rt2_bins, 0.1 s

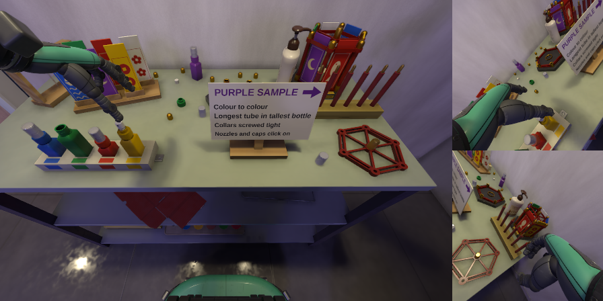R 539 -526 1050, -1 0 -100, 87 49 0, 38, tips 15 20 124, 23 73 125, 6 73 125, -10 40 66, -21 39 60. L 468 239 986, 3 -2 -100, -94 34 -3, 73, tips 59 -27 121, 24 -112 122, 6 -118 124, -12 -52 101, -30 -57 97. Base. Head 0 40. Camera 170 0 1219, 61 0 -79, 0 -100 0

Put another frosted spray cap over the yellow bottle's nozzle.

0 128 128 128 128 128 128 153 128 128 128 128 128 128 128 128 128 128 128 128 128 128 128 128 128 128 128 128 128 0 130 129 128 128 128 128 128 131 127 128 128 128 128 128 128 128 128 128 128 128
